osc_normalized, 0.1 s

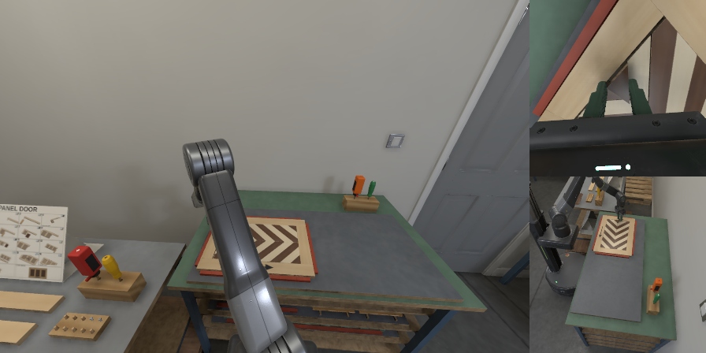R 545 260 864, 0 0 -100, 71 -71 0, 30. Base. Camera -77 8 1517, 88 6 -47, 7 -100 0

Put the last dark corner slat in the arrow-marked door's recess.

[-0.001, -0.002, -0.030, 0.000, 0.000, 0.000, 1.00, 0.000, 0.000, 0.000]
